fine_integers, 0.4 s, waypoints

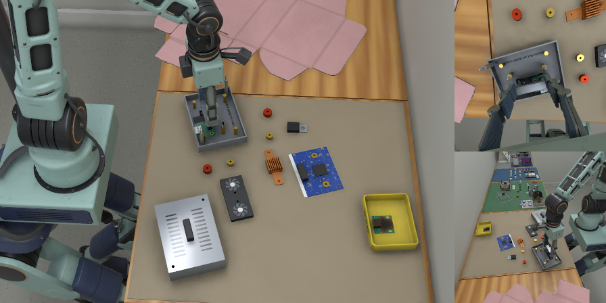R 312 168 64, 1 1 -100, 30 -95 0, 60. Base. Camera 417 -712 1176, -4 56 -82, 100 6 -1
31193,16828,6444,-30997,-4821,-107,6030,0,0,0

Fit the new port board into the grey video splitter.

31146,16760,7090,-31028,-4829,-58,5058,-18,0,0
